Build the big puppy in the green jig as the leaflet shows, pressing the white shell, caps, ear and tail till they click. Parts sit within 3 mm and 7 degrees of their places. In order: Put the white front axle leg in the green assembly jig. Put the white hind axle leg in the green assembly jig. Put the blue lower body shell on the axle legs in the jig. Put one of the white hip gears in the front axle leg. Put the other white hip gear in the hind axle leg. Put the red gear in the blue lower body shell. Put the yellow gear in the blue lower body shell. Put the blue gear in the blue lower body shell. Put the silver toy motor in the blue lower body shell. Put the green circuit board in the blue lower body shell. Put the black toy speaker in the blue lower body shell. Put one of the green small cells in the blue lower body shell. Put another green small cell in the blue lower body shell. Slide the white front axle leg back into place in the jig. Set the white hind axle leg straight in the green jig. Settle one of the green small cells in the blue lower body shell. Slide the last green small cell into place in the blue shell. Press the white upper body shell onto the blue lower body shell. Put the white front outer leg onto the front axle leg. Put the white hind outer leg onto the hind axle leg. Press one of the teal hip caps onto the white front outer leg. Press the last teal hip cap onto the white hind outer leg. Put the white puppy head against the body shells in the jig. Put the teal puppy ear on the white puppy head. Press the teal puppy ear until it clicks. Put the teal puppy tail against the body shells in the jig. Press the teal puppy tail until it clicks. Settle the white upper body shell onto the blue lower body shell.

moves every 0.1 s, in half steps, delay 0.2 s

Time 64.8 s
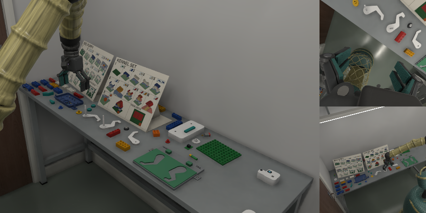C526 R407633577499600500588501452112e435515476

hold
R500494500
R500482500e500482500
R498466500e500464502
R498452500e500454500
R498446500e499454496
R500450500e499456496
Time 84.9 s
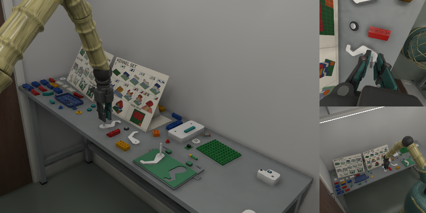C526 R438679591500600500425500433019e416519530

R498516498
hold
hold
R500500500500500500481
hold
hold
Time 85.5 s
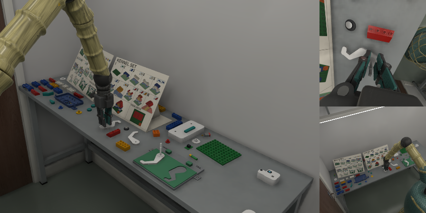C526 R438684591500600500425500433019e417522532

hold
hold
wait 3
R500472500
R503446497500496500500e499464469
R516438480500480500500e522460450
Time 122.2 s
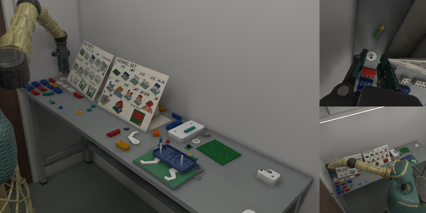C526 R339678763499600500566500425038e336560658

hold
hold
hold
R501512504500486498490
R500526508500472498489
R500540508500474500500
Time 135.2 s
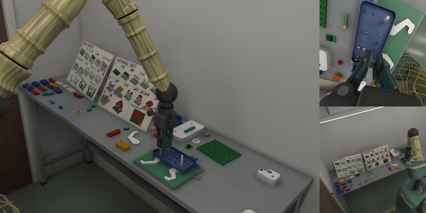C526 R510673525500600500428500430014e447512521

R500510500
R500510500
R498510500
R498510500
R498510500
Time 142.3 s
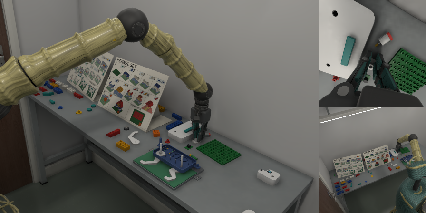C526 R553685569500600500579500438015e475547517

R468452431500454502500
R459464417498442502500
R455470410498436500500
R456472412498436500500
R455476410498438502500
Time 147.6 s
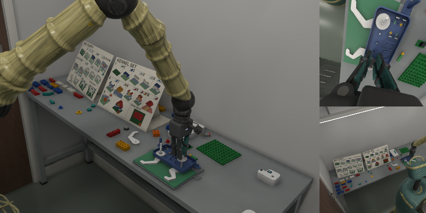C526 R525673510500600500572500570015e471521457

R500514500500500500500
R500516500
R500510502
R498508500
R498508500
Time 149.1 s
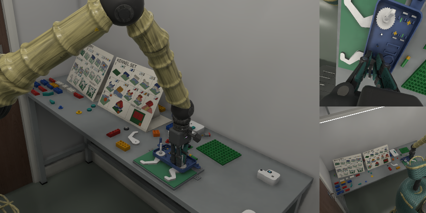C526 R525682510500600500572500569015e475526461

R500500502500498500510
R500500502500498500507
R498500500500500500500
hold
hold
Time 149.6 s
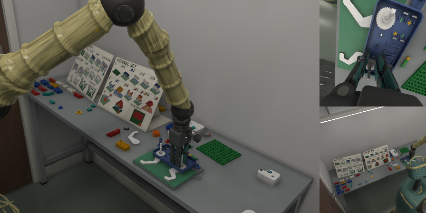C526 R526682510500600500571500570025e475526461

hold
hold
hold
hold
R500470500
R498440500
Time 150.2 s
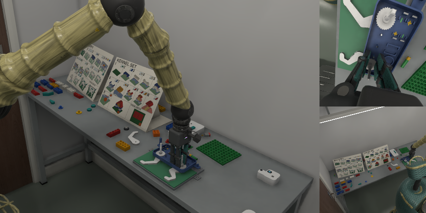C526 R525682510500600500572500570022e475526461

R497424505
R493426516500500500512
R490444547
R486466577498502500523
R484488594498504500500
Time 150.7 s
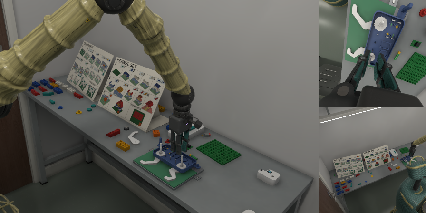C526 R525666513500600500572499570028e468518457

R482504600500502500505
R480512603500502500500
R480514605502504500504
R478518605
R481524599502502500500
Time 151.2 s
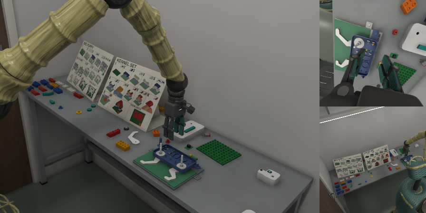C526 R520666539500600499573501568053e468517476

R484532584
R488536566502502500500
R493534541
R497528515502500500503
R498516502
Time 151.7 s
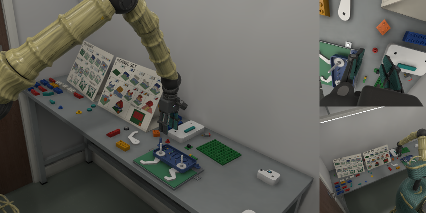C526 R516674562500600499575500566054e469524497

hold
hold
hold
hold
hold
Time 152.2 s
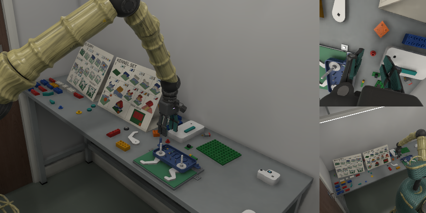C526 R516677563500600500575500567057e470527500

R498500500
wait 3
R508512490500500500475
R518524482500502500466
R519534483
R512536491
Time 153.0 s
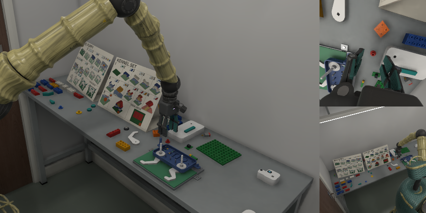C526 R516678562500600500575500567052e471527499

R503534495
R498526498
R498514498
hold
hold
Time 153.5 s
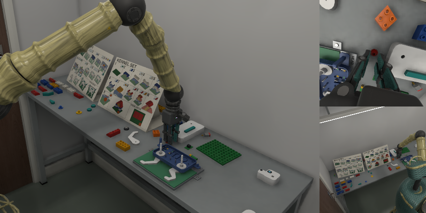C526 R519688560500600500575500566023e475534501

R498498500500500500484
hold
hold
hold
hold
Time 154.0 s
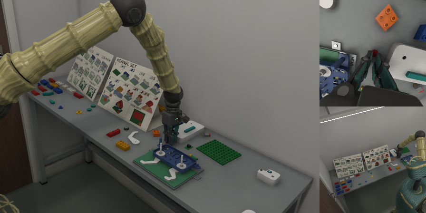C526 R519688559500600500575500566012e475534501

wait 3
R500470500
R500442498
R495428487
R493428471498498500500
R495438442
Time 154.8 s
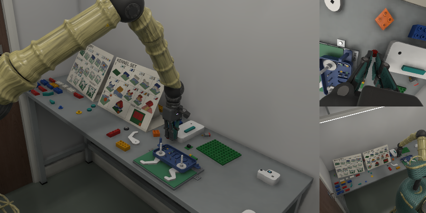C526 R519680559500600500575500566011e473530498

R491450416500498500500e485456415
R490460402500496500500
R489466398
R489476406498498500500
R490484418498498500500
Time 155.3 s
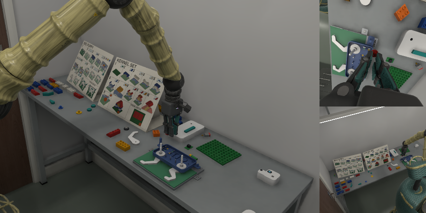C526 R517665536500600501573499568011e467515474

R494500436
R496516454498498500500
R496540472
R499554486
R499550494
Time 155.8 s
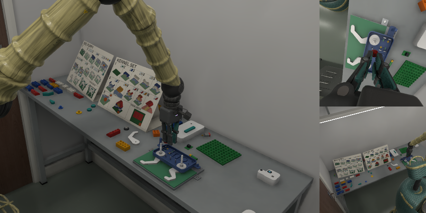C526 R516665521500600500572500569011e465513464

R500536498
R498518500
hold
hold
hold
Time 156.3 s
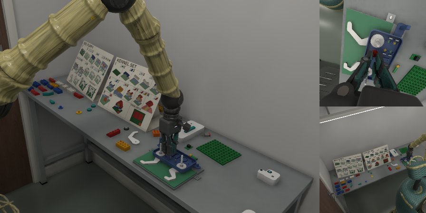C526 R516676519500600500572500569011e470518468

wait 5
R500502500
R502506500
R502508500
R500510500
R500510500
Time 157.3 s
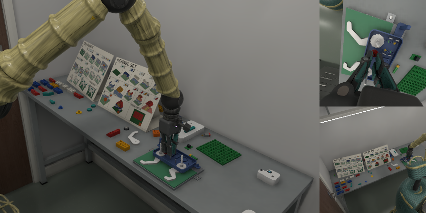C526 R516676519500600500572500569011e470519468

R498498500
hold
hold
hold
hold
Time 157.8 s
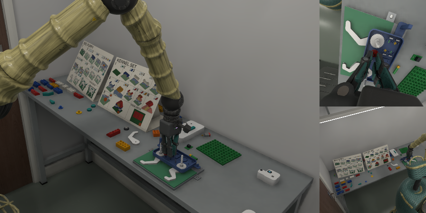C526 R516677519500600500572500569011e470520469

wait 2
R500498500
R500496500
hold
R500496498
R500500498
R498506500
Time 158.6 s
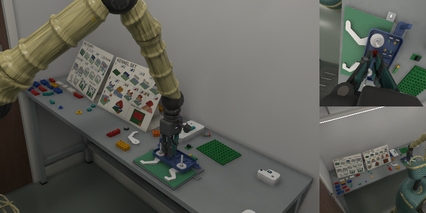C526 R516677519500600500572500569011e470519468

R498510500
R500500500
hold
R500498500
hold
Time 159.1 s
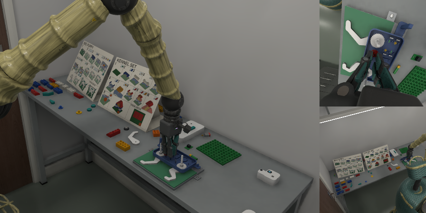C526 R516677519500600500572500569011e471520468

hold
hold
R496500501
R494500499
hold
R500498498
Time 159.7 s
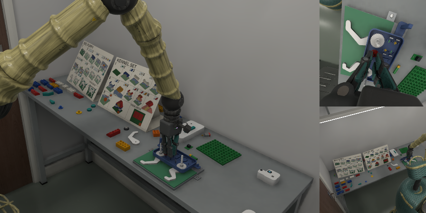C526 R516677519500600500572500569011e470520469

R503498497
R504500499
R502500502
R503500503
hold
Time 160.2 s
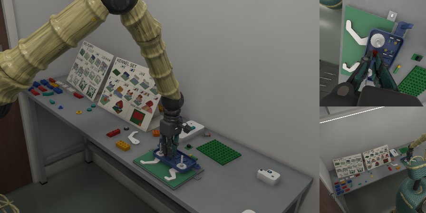C526 R516677519500600500572500569011e471520468

R501500504
R499500504
R497500505
R497500503
R496500501
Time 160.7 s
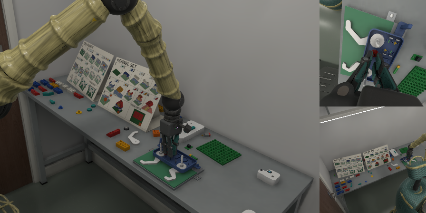C526 R516677519500600500572500569011e471520468

R496500499
R497500497
R500498498
R502498500
hold
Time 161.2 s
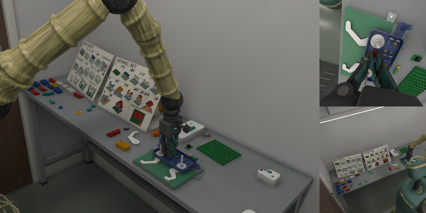C526 R516678519500600500572500569011e470520469

hold
hold
R500502500
R500506500
R500510500
R500512500
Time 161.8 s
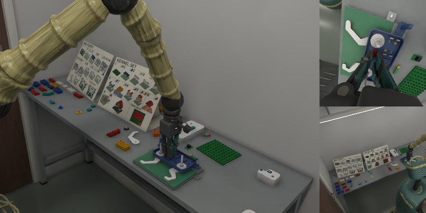C526 R516678519500600500572500569011e471520469

R500510500
R500510500
R500510500
R500510500
hold
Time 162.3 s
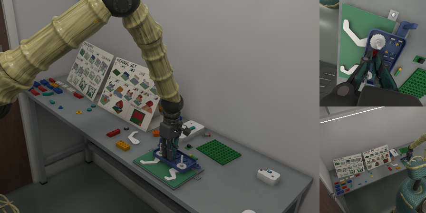C526 R516681519500600500572500569011e472522470

R500500500
hold
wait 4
R500500500500500500510
hold
hold
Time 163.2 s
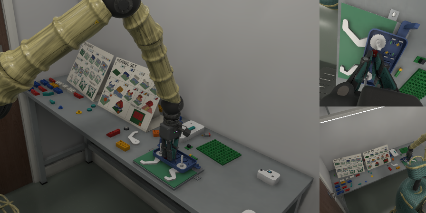C526 R516681519500600500572500569012e473522470

R498498502
hold
R498498500
hold
hold
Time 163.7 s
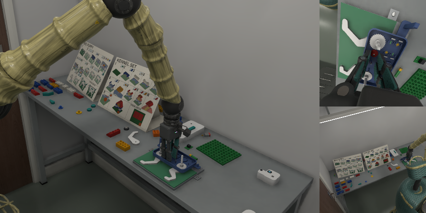C526 R516682519500600500572500569022e473522470

R498470500
R498440500
R495424503
R489428507500504500503
R478450521500510500500
R465474537498518500506
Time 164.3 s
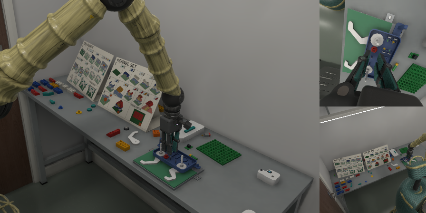C526 R516671519500600500572500569022e468516466

R445490555498526500500
R429496569500534500504
R420500573500536500500
R422502573500536500503
R422506575500536500500
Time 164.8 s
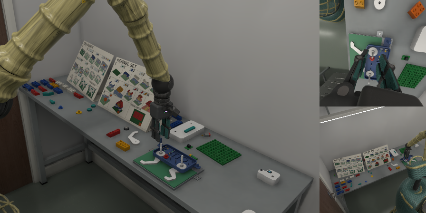C526 R504664531500600500585500553035e459507479

R424508574500536502503
R424508574502536502500
R424508574502538500503
R422508575500538500500
R422510575500536500503
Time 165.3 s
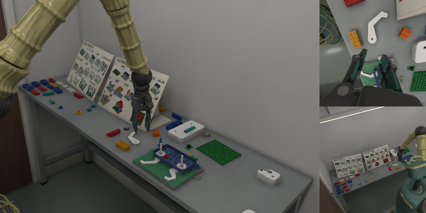C526 R483666552500600500598500521041e446503505

R424510574502536500500
R424508574502536502504
R424508574500536502500
R424508574500536500503
R426510574502536500500
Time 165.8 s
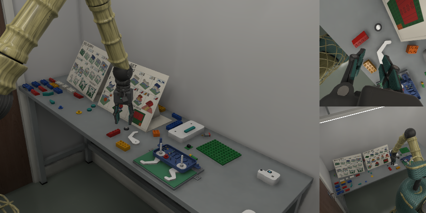C526 R460669574500600500598500483051e425504534

R424510574502536500503
R426510572502536502500
R424508574500536502503
R425508576500536500500
R425510576502536500503
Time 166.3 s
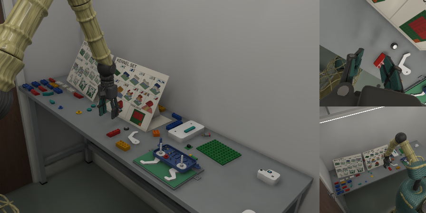C526 R441672593500600500588500453058e408507548

R424510574502536500500
R426508574502536500503
R424510574502536500500e426528537
R427510570500532502500e457524526
R456506543500520502500e504510509
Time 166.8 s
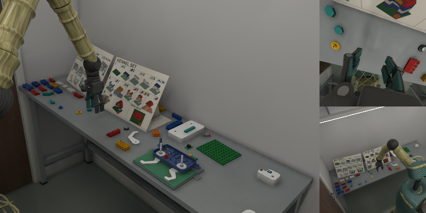C526 R420674613500600500567500426067e384513562

Re541496493
R502498500e558492485
Re558494483
Re554496486
Re550498487
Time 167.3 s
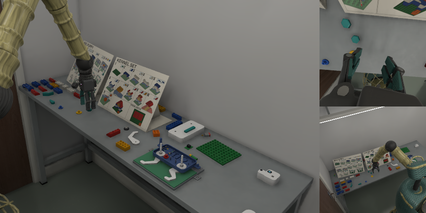C526 R410676623500600500554500416067e388515564

R500500500e550500487
R498502500500500500503e548504487
R477504524500510500500e521510503
R450506550500524500504e473518525
R441506556500526500500e448520532
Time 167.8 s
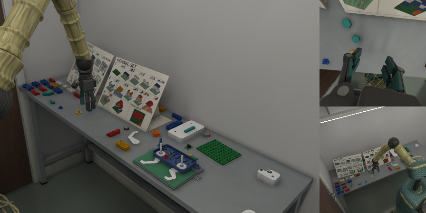C526 R410676623500600500554500416068e398515561

R451506546500522498500e451518527
R475504524502514500500e472510514
R493502506e493504504
Re502500500
hold
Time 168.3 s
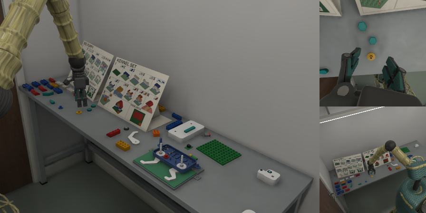C526 R398678635500600500537500407072e389520567

hold
R500500500
hold
hold
R500506502500500500476
R502514502500500500460
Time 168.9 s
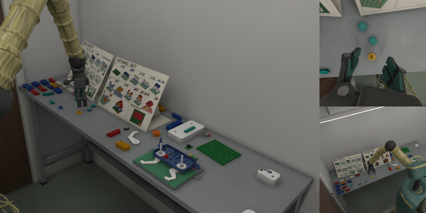C526 R398678635500600500537500407072e389520567

R502518502500500500460
R502516502500500500469
R500516500
R500516500
R500512500
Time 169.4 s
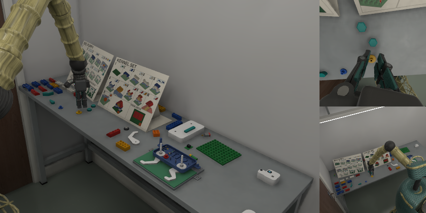C526 R398681635500600500537500407023e390522569

hold
hold
hold
R500502500
R500506500
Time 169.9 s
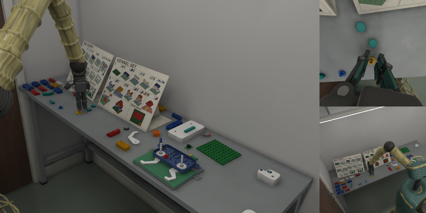C526 R398683635500600500537500407023e390524570

R500510500
R500512500
R500512500
R500510500
R500510500
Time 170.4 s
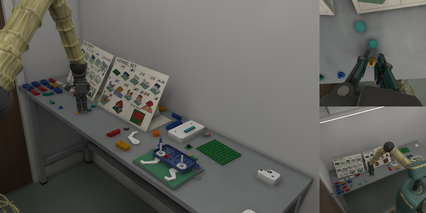C526 R398686635500600500537500407023e390526571

R500510500
R500508500
hold
hold
hold
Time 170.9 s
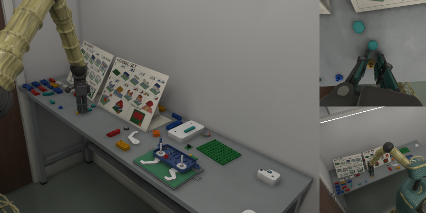C526 R399688635500600500537500407023e390527573

R498500500500500500484
hold
hold
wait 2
R500500498500500500495
hold
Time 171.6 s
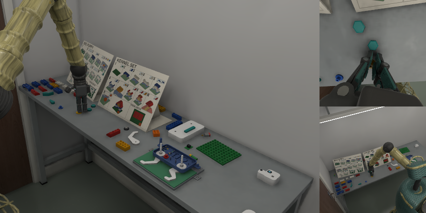C526 R398688635500600500537500407011e390528573

hold
hold
R500474500
R503448497
R520440479500504500500
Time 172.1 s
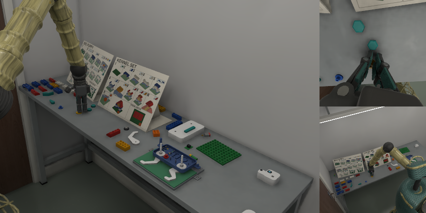C526 R398688635500600500537500407011e390527573

R538448461500510500500
R559464442498516500500
R570476429498520500500e542466458
R575484424500522500500e548470458
R577488423500522500500e544474459
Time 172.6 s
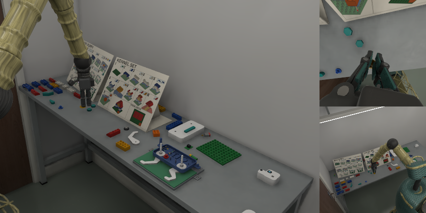C526 R411674623500600500526500403011e396514560

R577490423498522498500e543478462
R577490423498522498500e542480460
R575490424500522500500
R575490424500522500500
R577490423498522498500
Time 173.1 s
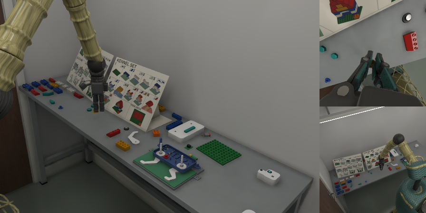C526 R430672604500600500508500400011e407509551

R575488424498520498500
R575488424500520500500
R577490423500522500500
R577490423498522498500
R574490426498522498500
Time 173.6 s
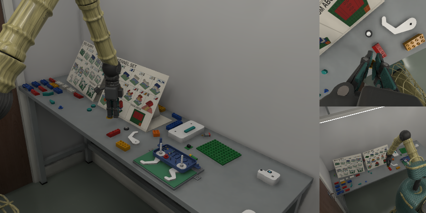C526 R451669583499600501487501401011e420504538

R574488426500522498500e542492450
R577488423500522498500
R577490423500520500500
R576490426498520500500
R576490426498522498500
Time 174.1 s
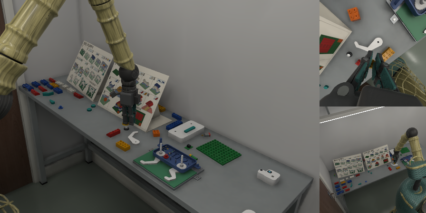C526 R473666561500600501466501406011e432501524

R576490426500522498500
R575490424500522498500
R577490423498522500500
R578490425498520500500e534506451
R576492426500520498500e534508451
